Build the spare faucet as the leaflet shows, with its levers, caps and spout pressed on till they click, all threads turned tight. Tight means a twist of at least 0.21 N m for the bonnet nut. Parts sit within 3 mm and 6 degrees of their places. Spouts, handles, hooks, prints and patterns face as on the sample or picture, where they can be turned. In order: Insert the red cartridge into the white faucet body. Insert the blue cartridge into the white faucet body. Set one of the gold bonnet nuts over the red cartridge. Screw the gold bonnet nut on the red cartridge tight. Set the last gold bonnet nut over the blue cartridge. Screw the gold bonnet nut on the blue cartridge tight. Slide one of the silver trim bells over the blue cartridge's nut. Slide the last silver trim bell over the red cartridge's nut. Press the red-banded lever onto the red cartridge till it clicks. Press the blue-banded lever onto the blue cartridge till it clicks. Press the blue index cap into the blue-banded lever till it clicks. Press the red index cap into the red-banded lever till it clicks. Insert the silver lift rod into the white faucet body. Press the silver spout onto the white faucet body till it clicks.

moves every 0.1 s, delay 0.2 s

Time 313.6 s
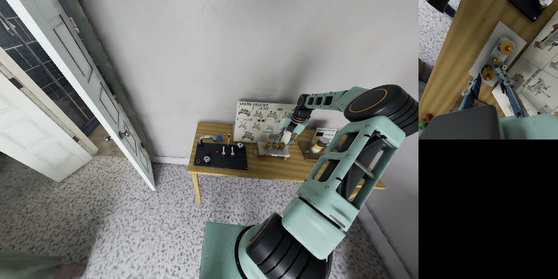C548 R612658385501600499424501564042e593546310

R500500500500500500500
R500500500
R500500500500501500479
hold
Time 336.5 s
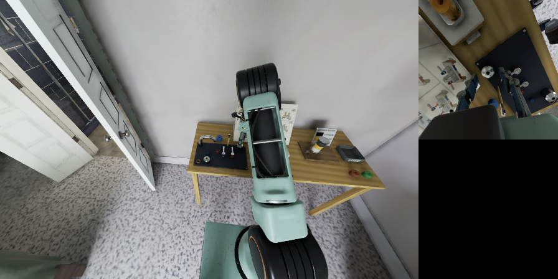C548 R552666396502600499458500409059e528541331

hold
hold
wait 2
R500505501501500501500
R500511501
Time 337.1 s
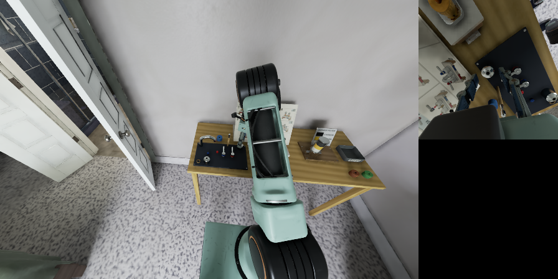C548 R552666396501600500457500409059e528541331

R500517501
R500518501
R501515500
R501510500
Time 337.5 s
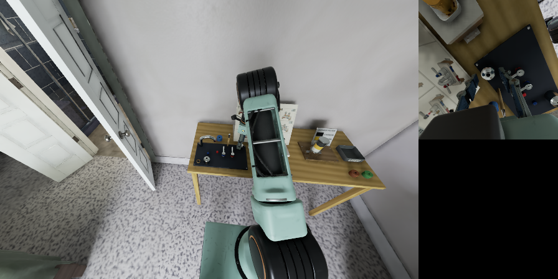C548 R552671396500600500458500409059e529544332

R500505500
hold
hold
R500500500500500500469
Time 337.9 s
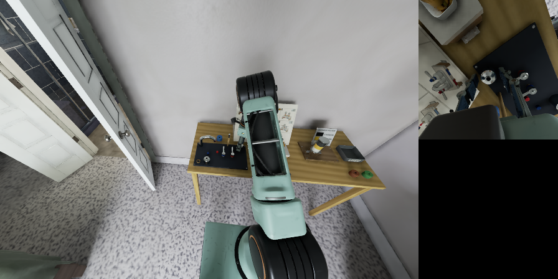C548 R552675396500600500458501409059e530547334

hold
hold
hold
hold
hold
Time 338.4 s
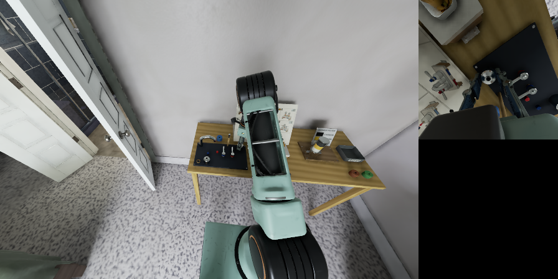C548 R553675396500600500458501409039e530547334

hold
hold
R500494500
R500486500
R503473499500499500500
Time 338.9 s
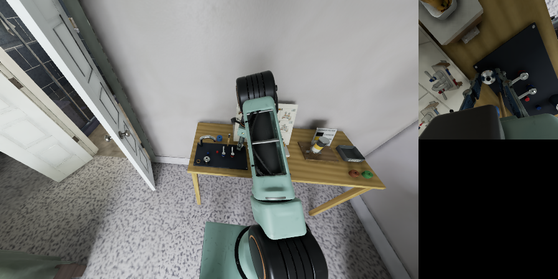C548 R553675396500600500458501409038e530547334

R508464499500497500500
R518460497500493500500
R527461495500489500500
R534468493499486500500
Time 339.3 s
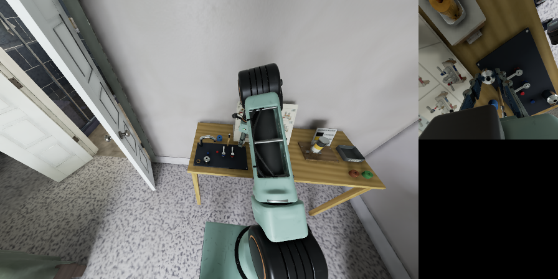C548 R555662396501600501461501408038e531537328

R540473493499483500500
R542480493500483500500
R542484493500483500500
R541487492500483500500
